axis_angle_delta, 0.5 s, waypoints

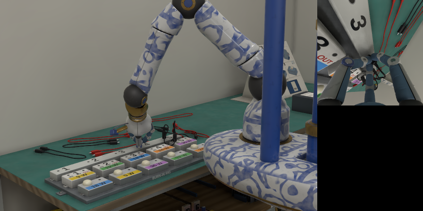R 465 160 57, 44 -44 -79, 55 -56 62, 2, tips 0 -3 142, 11 4 145, -12 5 145. Base. Camera -800 1243 599, 71 -66 -24, -68 -73 -2

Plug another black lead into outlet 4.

position: 0.2 -0.5 1.1; rotation: 0.70 0.71 0.00 15.7; gripper: 1.8; thumb: 0.0 -1.1 0.2; index: 0.6 0.5 0.1; middle: -0.7 0.5 0.1
base: 0.0 0.0 0.0
